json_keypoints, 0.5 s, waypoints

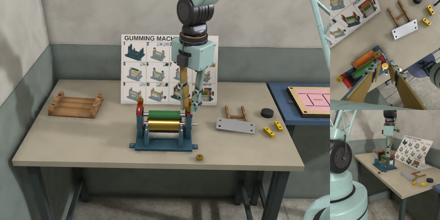R 396 -521 978, 0 0 -100, -75 67 0, 32. Base. Camera 468 509 1627, 1 -84 -55, -100 -2 1
{"arm": {"points": [396.0, -521.2, 1097.8, 415.7, -538.3, 977.8, 376.6, -503.4, 977.8]}, "base": [0.0, 0.0, 0.000]}

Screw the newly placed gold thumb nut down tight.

{"arm": {"points": [396.6, -526.2, 1116.2, 423.2, -536.8, 996.2, 370.0, -514.9, 996.3]}, "base": [-0.1, -0.1, 0.000]}
